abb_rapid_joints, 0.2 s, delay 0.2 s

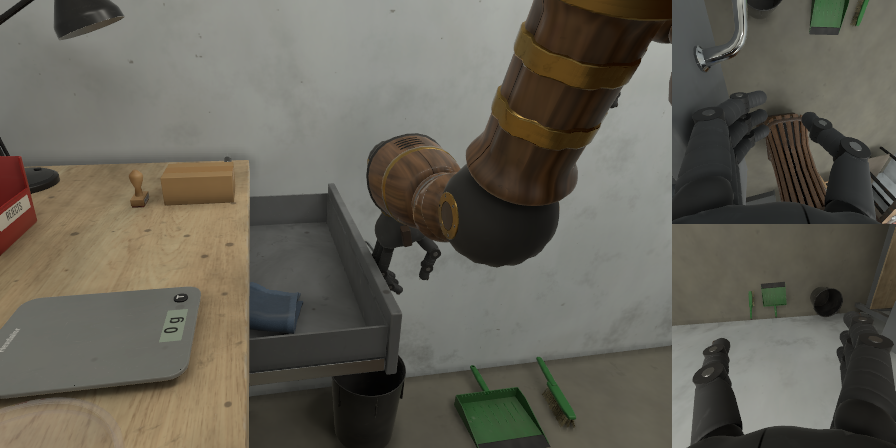R joints 53 0 61 0 -114 -90, 699 -238 454, 0 0 -100, 0 100 0, 126, tips 0 -75 145, 23 74 147, 0 74 147, -23 74 147. L joints 18 -3 68 11 -84 85, 557 155 154, 4 -23 -97, -8 -97 23, 40, tips 0 30 144, 23 -28 146, 0 -27 146, -23 -25 146. Torso joints 916. Camera -113 424 585, 89 -17 -42, -18 -98 2
T_ROB_R: MoveAbsJ [52.7,0.0,61.5,0.0,-114.2,-90.0], vmax, fine, tool0;
T_ROB_R: g_MoveTo 126.1;
T_ROB_R: Set_thumb [0.0,-75.3,145.1];
T_ROB_R: Set_index [23.0,73.6,146.7];
T_ROB_R: Set_middle [0.0,73.6,146.7];
T_ROB_R: Set_ring [-23.0,73.6,146.7];
T_ROB_L: MoveAbsJ [17.9,-3.0,67.7,10.7,-83.5,85.2], vmax, fine, tool0;
T_ROB_L: g_MoveTo 40.2;
T_ROB_L: Set_thumb [0.0,30.4,144.4];
T_ROB_L: Set_index [23.0,-28.3,146.5];
T_ROB_L: Set_middle [0.0,-27.5,146.5];
T_ROB_L: Set_ring [-23.0,-24.8,146.3];
Set_torso [916.4];

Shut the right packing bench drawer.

T_ROB_R: MoveAbsJ [52.6,-0.1,61.6,-0.1,-114.3,-90.0], vmax, fine, tool0;
T_ROB_L: MoveAbsJ [16.2,-2.8,69.4,-5.8,-80.9,83.0], vmax, fine, tool0;
T_ROB_L: g_MoveTo 40.9;
T_ROB_L: Set_thumb [0.0,30.5,144.7];
T_ROB_L: Set_index [23.0,-28.5,146.5];
T_ROB_L: Set_ring [-23.0,-31.9,146.8];
